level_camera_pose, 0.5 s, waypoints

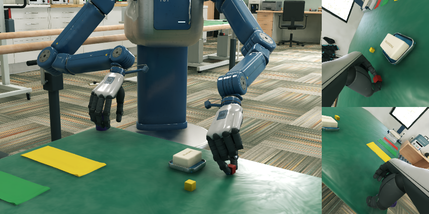R -195 492 1651, 1 100 0, -44 0 -90, 73, tips 21 20 177, 30 114 178, 6 114 178, -18 114 173, -39 118 155. L 225 521 1247, 30 93 -22, 60 0 80, 9, tips 22 -45 176, 22 -88 178, 9 -63 92, -14 -60 82, -31 -59 74. Camera 1025, 0 25 97, 100 -1 0
R451623663501600500456500410073t500500500i500500500m500500500r500500500l500500500 L556630562530593478560500580009t500500500i500500500m500500500r500500500l500500500

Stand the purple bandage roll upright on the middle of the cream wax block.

R449623667495600502456500410088t500492500i500507500m500507500r500507500l500506500 L556630562530593478560500580000t500496499i501505499
